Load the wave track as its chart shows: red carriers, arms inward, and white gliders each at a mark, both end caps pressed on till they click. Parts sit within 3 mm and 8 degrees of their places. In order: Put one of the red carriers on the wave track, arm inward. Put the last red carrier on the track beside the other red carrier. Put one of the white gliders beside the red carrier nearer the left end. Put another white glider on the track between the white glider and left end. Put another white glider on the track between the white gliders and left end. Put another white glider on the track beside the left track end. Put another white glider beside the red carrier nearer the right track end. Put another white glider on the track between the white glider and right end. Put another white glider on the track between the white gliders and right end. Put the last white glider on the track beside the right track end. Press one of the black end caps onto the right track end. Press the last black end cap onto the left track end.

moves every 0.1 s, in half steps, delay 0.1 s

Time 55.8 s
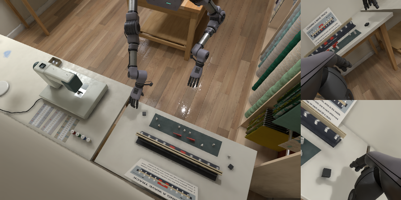C561 R459803414500600500455500411096t515488623i526605624m505606625r484606622l460602603e455704500 L565803460500600500545500589096t515512623i526395624m505394625r484394622l460398603e611728550

hold
Lm500502500
Lm500519499r501511501l500502501
Lm500544485r504542494l505524507
Lm500555462r505563467l511553495
Li500501500m500540457r503549447l512560467
Lm500517470r501521458l507537454
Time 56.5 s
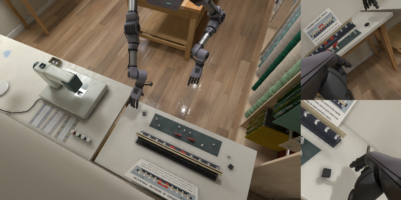C561 R459803414500600500455500411096t515488623i526605624m505606625r484606622l460602603e455704500 L565803460500600500545500589075t515512623i526395624m505448599r489451602l469441605e611728550

Lr500503480l501509467
Li500499500m500501494r500501493l499498485
Li500501501m500500495r500500495l500499494
R489496494 L507500499500508500500t500497501i499508501
R472490485 L516500496499520501500t500493501i499512501
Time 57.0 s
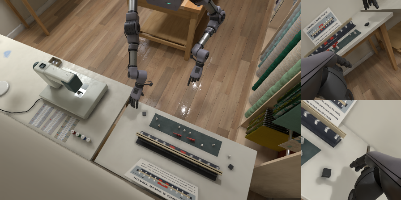C561 R459803414500600500455500411096t515488623i526605624m505606625r484606622l460602603e455704500 L565803460500600500546500589071t515512623i526396625m505457575r489460567l473462561e611728550

R460486483e496558537 L524500494500528503500t500490501i499512500l500500499
R456484491 L526500495500532503500t500489501i499510500
R455484501 L526500495500532503500t500490500i499510500
R453484508 L526500495500532503500t500490500i499510500
R455486522500502500500 L526500492500534503500t500489500i499511500
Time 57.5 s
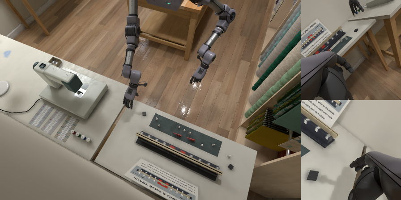C561 R448799412500600501455500411096t515488623i526605624m505606625r484606622l460602603e454717509 L572803459498600500568502573046t515497625i524415626m505457574r489460566l473462559e624718540

R462488541501506501500 L526500492500534503500t500489500i499511500
R457490568504510502500 L527500494500534503500t500490500i499511500
R446486591507512502500 L527500497500534503500t500491500i499511500
R438486604508514503500 L524500497500532503500t500492500i499511500
R445488608508516503500 L524500494500532503500t500491500i500506500
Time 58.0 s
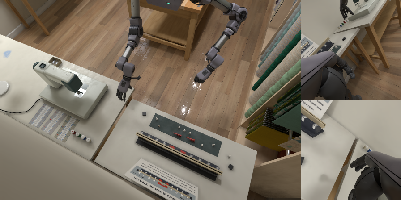C561 R434795429499600504448503414096t515488623i526605624m505606625r484606622l460602603e457734527 L579803458496600500587504548022t515482625i522433626m505457574r489460566l473462559e634705523

R451490614508516503500 L526498492500534503500t500490500i500504500
R458492616508516503500 L524498494503534503500t500495500i500502500
R465494620510516502500 L526500495503534503500t501489497i499513496m500500499r500500499l500500499
R474498622510516502500 L524500494500534503500t500498500i500501500m500499500r500499500l500501500
R483500625508516503500 L526498492500534503500t500499500i500499500m500500501r500500501l500500501
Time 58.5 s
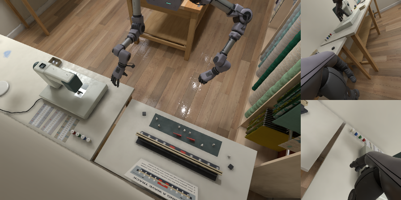C561 R423792460497599511436507423096t515488623i526605624m505606625r484606622l460602603e459746551 L586803456493600501598506519003t516468623i521445624m505457574r489460566l473462559e636698509

R490502627508516503500 L526500495500534503500t500489497i499508497m500500499r500500499l500500499
R497504623508516500500 L526500495500532503500t499499500i500497500m500501500r500501500l500499500
R503506623508516500500 L524500494500532503500
R510508622508516503500 L524500494500534503500t500505502m500500501r500500501l500500501
R518510622508516503500 L526500495500534503500
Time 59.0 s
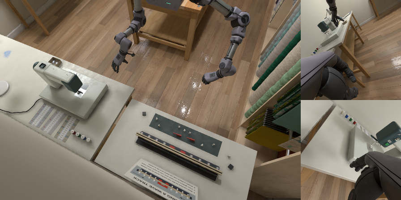C561 R421793494497599517426510433096t515488623i526605624m505606625r484606622l460602603e461750579 L592803454491600503599509488003t515467624i522440625m505457574r489461566l473462559e633702505

R524512625510516502500 L527500494501534501500
R528514621510516502500 L527500494501532501500
R531514619510518502500 L524502494500532503500
R535514617510516502500 L524502494499532501500
R538514617508516503500 L524500494499534501500
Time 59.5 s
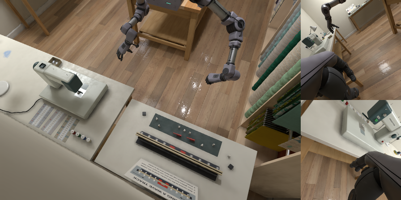C561 R428795527499597524417512446096t515488623i526605624m505606625r484606622l460602603e468744606 L599803453489599505590512458005t515468624i522439625m505457575r489460566l473462560e627710502

R540514619508516503500 L524500494500534500500
R541514615507514502500 L524500494500532500500
R538514615508514500500 L524500494499532501500
R535512602507514502500 L524500494500530503500
R527508576506510503500 L521500494501530501500
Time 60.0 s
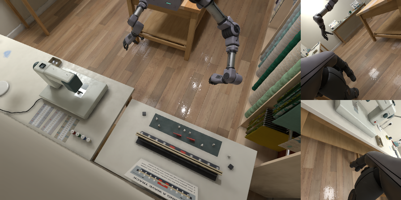C561 R439799559500595531410514459096t515488623i526605624m505606625r484606622l460602603e478728630 L606803452489599508573513433005t515468624i522439625m505457575r489460566l473462560e621716497

R518504546504506502500 L514500495500522500500
R506502519
L501500499
hold
hold
hold
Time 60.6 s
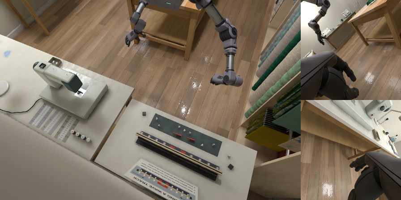C561 R442800567500594533408513463096t515488623i526605624m505606625r484606622l460602603e481721637 L609803451490599509564514424005t515468624i522439625m505457575r489460566l473462560e617719494

B501501499
B506504492
B515511478
B526518463
B536525450
B543529440
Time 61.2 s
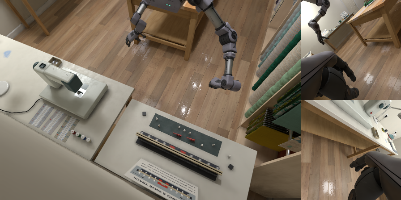C561 R443800565503594533406514468096t515488623i526605624m505606625r484606622l460602603e487721631 L603803439490599510559514421005t515468624i522439625m505457575r489460566l473462560e614719481

B549533432
B552534429
B553534428
B553534428
R499500499 B548531433
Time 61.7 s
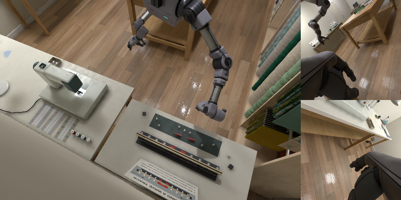C561 R448800550511594531401514493096t515488623i526605624m505606625r484606622l460602603e507721604 L572803388493599512538514408005t515468624i522439625m505457575r489460566l473462560e592719427

L500502503 B544529439
B535524451
B527519462
B517511476
B507504490
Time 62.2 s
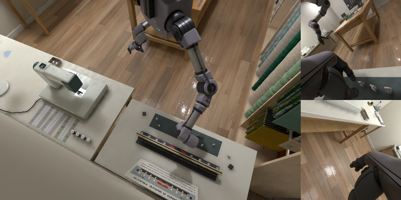C561 R449800537517594528402514513096t515488623i526605624m505606625r484606622l460602603e518721578 L536803353496599513518514403005t515468624i522439625m505457575r489460566l473462560e564719387

hold
hold
hold
hold
hold
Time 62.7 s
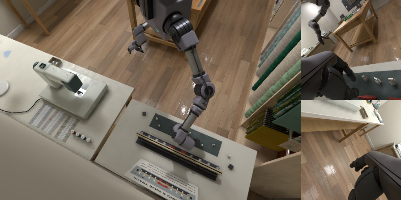C561 R449800537517594528402514515096t515488623i526605624m505606625r484606622l460602603e519721576 L533803352496599513516514402005t515468624i522439625m505457575r489460566l473462560e562719385

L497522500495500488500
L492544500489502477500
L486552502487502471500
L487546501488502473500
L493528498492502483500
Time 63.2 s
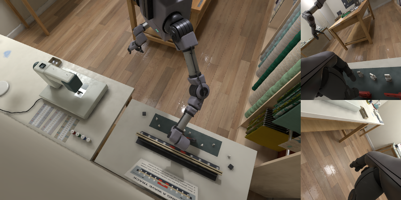C561 R449800537517594528402513515096t515488623i526605624m505606625r484606622l460602603e519721576 L532810351509599508517506402005t515468624i522439625m505457575r489460566l473462560e554726387

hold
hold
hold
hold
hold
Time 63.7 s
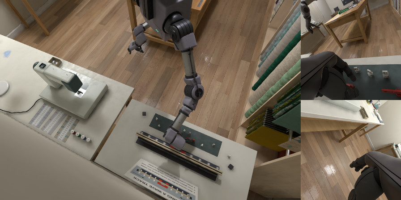C561 R449800537517594528402514515096t515488623i526605624m505606625r484606622l460602603e519721576 L531814351516599504516502401005t515468624i522439625m505457575r489460566l473462560e549729389

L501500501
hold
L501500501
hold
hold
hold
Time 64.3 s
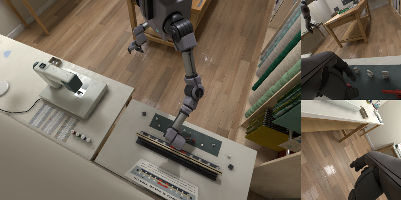C561 R449800537517594528402514515096t515488623i526605624m505606625r484606622l460602603e519721576 L532814351516599504516502401005t515468624i522439625m505457575r489460566l473462560e550729389

L477504516501504499500
L455508531501508499500
L445510538500510500500
L455508531500510500500
L473506517
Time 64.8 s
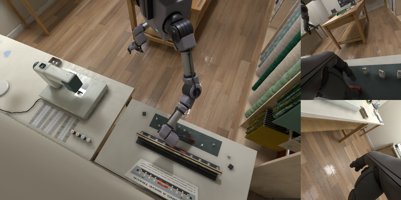C561 R449800537517594528402513515096t515488623i526605624m505606625r484606622l460602603e519721576 L523815357517598504510502401005t515468624i522439625m505457575r489460566l473462560e547732393

L487502507500502500500
L500500500
hold
hold
hold
L500510500
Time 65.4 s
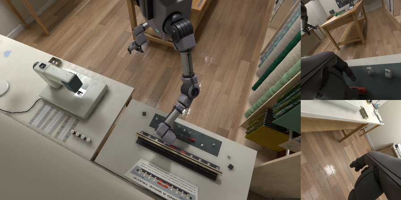C561 R449800537517594528402514515096t515488623i526605624m505606625r484606622l460602603e519721576 L520816359517598503508502400005t515468624i522439625m505457575r489460566l473462560e545734395

L500520500t500498500
L499524499t500494500i500503501
L499520499
L500512500t500495500i500505500
Lt500495500i500507500
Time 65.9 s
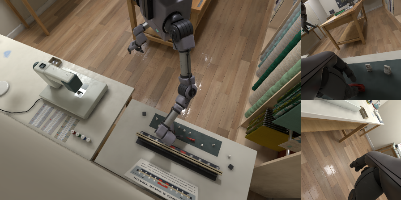C561 R449800537517594528402513515096t515488623i526605624m505606625r484606622l460602603e519721576 L520820358517598504509502400000t515464625i522440626m505457575r489460566l473462560e540735395

Lt500495500i500506500
Lt500496500i500507499
Lt500496498i499505497m500500499r500500499l500500499
L500496500t501491496i499508496m500500497r500500497l500500498
L500480500494492497500t501489496i499509496l500500497
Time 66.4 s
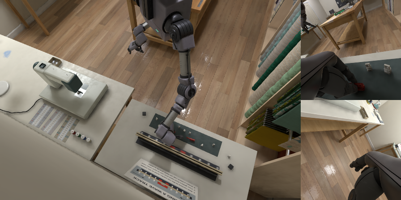C561 R449800537517594528402514515096t515488623i526605624m505606625r484606622l460602603e519721576 L520821359517598503508502400000t515460625i521447626m505457574r489460566l473462560e540735395

L500462500490482493500t502490496m500500497r500500497
L499452501483466488500t502491497m500500497r500500497l500500498
L489452502478452482500i499510496m500500497r500500497l500500498
L477462505477446481500m500500497r500500497l500500498
L463472504475446482500
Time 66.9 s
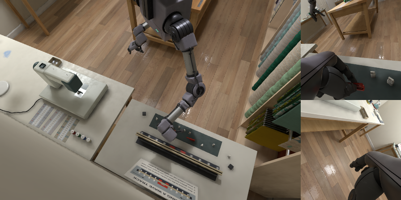C561 R449800537518594528402514515096t515488623i526605624m505606625r484606622l460602603e519721576 L520811358527596496531488406000t514458624i521447626m505457569r489460561l473462556e554732395

L452482504475446482500t503491497m500500497r500499497l500499498
L445488505475444482500
L442490505474444481500m500500497r500499498l500499498
L443490504474446481500
L442492505474446481500m500499498r500499499l500499498
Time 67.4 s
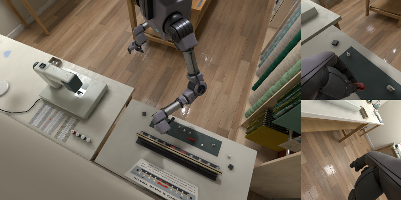C561 R449800537517594528402514515096t515488623i526605624m505606625r484606622l460602603e519721576 L508806359547588494567460438000t514458624i521447625m505456565r488459557l473461553e555734400

L442492505474446481500
L443494504475446479500
L445494502475446479500m500499499r500499499l500499499
L445496502472448479500
L443496504474448481500
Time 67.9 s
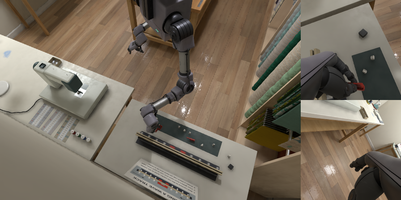C561 R449800537517594528402513515096t515488623i526605624m505606625r484606622l460602603e519721576 L493803360563577503577437488000t515458624i521447625m505455563r488458556l472460551e538743409

L449496504476448495500
L453496500476446509500
L460498501477448519500
L459498503476448525500
L460498504478448526500
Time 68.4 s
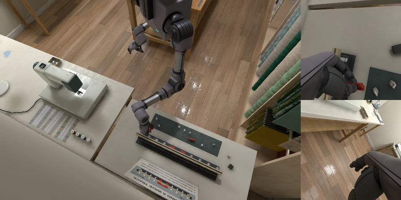C561 R449800537517594528402514515096t515488623i526605624m505606625r484606622l460602603e519721576 L480802361558579518569440540000t515458624i521447625m505455563r488457556l472460550e527746416

L460498504476448527500
L460500504476448527500
L460502504478448526500
L460502504478448526500
L460504507475448526500
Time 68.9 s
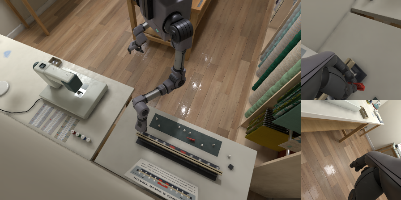C561 R449800537517594528402514515096t515488623i526605624m505606625r484606622l460602603e519721576 L468802362527594520551468580000t515458624i521447625m505455563r488457556l472460550e528748425

L461506509476448525500
L459504508476446527500
L463502504476448527500
L466504502476450525500
L462504489484464518500
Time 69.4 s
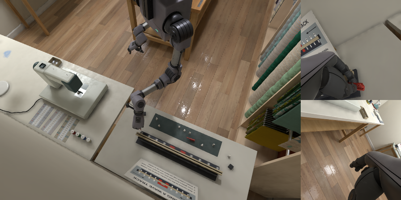C561 R449800537517594528402513515096t515488623i526605624m505606625r484606622l460602603e519721576 L456803363496600505510496599000t515458624i521447625m505455563r488457556l472460550e522750439

L463502475491480511500
L484500465
L505502468
L511500479
hold
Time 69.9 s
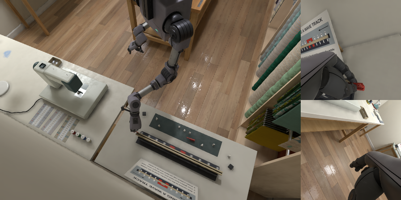C561 R449800537517594528402514515096t515488623i526605624m505606625r484606622l460602603e519721576 L450804356488599495491504600000t515458624i521447625m505455563r488457556l472460550e516749436

hold
L500502500
hold
L500500500497498500500
L503500503492496500500
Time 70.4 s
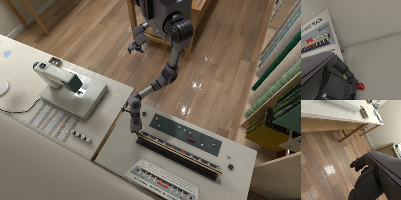C561 R449800537517594528402514515096t515488623i526605624m505606625r484606622l460602603e519721576 L450804355488599495491504600000t515458624i521447625m505455563r488457556l472460550e516749435

L507502504486496500500
L511502500489496500500t504490497
L514500495
L522498488
L532498484
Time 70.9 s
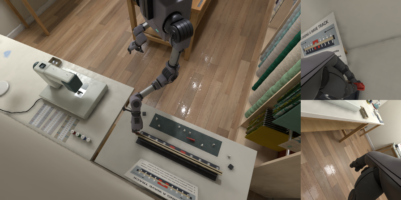C561 R449800537517594528402514515096t515488623i526605624m505606625r484606622l460602603e519721576 L452804355488598487488512599000t515459624i521447626m505455563r488457556l472460550e518749437

L549500476
L565500467
L579500459
L586498455500498500500
L591498454
